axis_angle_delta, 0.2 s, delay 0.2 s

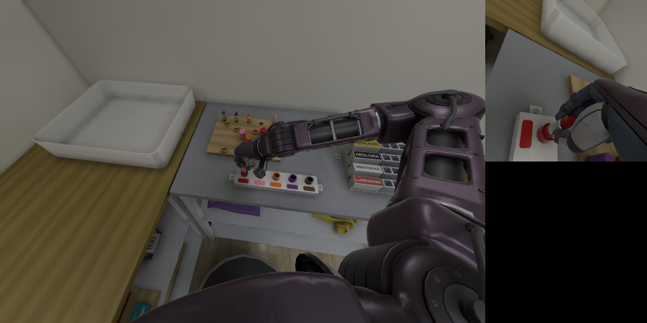R 421 -102 68, 1 1 -100, 79 61 1, 9, tips 13 27 104, 19 49 105, 5 48 105, -9 35 47, -18 35 43. Head -14 54. Camera 121 -20 527, 56 -14 -81, -25 -97 0

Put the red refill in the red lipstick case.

position: 0.0 -0.1 -1.1; gripper: 0.0; thumb: 0.1 1.3 -0.4; index: -0.1 -0.7 -0.3; middle: 0.0 -0.6 -0.3; ring: 0.0 0.0 0.0; little: 0.0 0.0 0.0
